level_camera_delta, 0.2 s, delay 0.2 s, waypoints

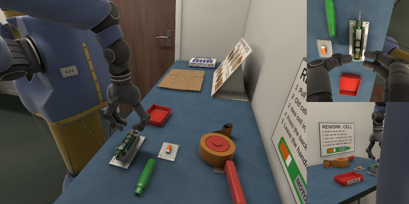R -103 357 464, 1 100 0, -94 1 33, 28, tips 0 -26 159, 15 24 160, -15 24 160. Camera 444, -2 48 88, 100 5 0

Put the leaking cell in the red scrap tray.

R500504502500501500494t500505500i500496500m500496500
